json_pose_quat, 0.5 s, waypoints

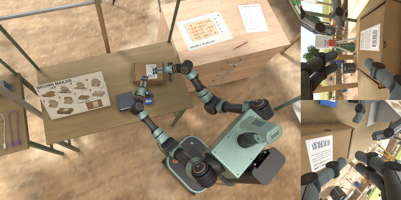R 699 -79 194, 63 43 -64, 27 65 71, 14, tips 0 -16 146, 12 15 146, -12 15 146. L 708 11 166, 50 -82 -28, -22 20 -96, 44, tips 0 31 146, 12 -30 147, -12 -30 147. Base. Camera 294 483 1601, 19 -26 -95, -70 -71 6
{"right": {"position": [0.699, -0.079, 0.194], "rotation": [0.267, 0.259, 0.868, 0.328], "gripper": 0.014, "thumb": [0.000, -0.016, 0.146], "index": [0.012, 0.015, 0.146], "middle": [-0.012, 0.015, 0.146]}, "left": {"position": [0.708, 0.011, 0.166], "rotation": [0.139, -0.251, 0.761, -0.582], "gripper": 0.044, "thumb": [0.000, 0.031, 0.146], "index": [0.012, -0.030, 0.147], "middle": [-0.012, -0.030, 0.147]}, "base": [0.000, 0.000, 0.000]}

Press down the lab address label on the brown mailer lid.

{"right": {"position": [0.641, -0.116, 0.211], "rotation": [0.268, 0.263, 0.867, 0.328], "gripper": 0.048, "thumb": [0.000, -0.033, 0.146], "index": [0.012, 0.032, 0.146], "middle": [-0.012, 0.032, 0.147]}, "left": {"position": [0.647, 0.058, 0.189], "gripper": 0.070, "thumb": [0.000, 0.044, 0.146], "index": [0.012, -0.043, 0.147], "middle": [-0.012, -0.043, 0.147]}}
